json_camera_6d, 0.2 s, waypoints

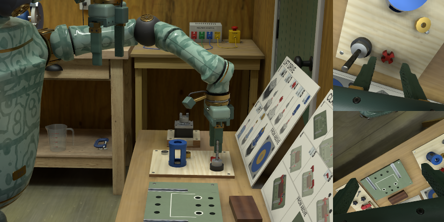R -135 -129 1292, -1 96 27, 33 -25 91, 110. L 136 95 1540, 0 96 29, -15 -29 95, 43. Base. Camera 565, 1 -96 -27
{"right": {"position": [-0.135, -0.129, 1.292], "rotation": [-0.944, -0.099, 0.314, 0.329, -0.253, 0.910], "gripper": 0.110}, "left": {"position": [0.136, 0.095, 1.540], "rotation": [-0.988, 0.047, -0.145, -0.152, -0.288, 0.946], "gripper": 0.043}, "base": [0.000, 0.000, 0.000]}

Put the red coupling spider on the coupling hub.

{"right": {"position": [-0.135, -0.129, 1.292], "rotation": [-0.944, -0.098, 0.314, 0.329, -0.254, 0.910], "gripper": 0.110}, "left": {"position": [0.135, 0.090, 1.555], "rotation": [-0.984, 0.053, -0.170, -0.178, -0.287, 0.941], "gripper": 0.043}, "base": [0.000, 0.000, -0.017]}
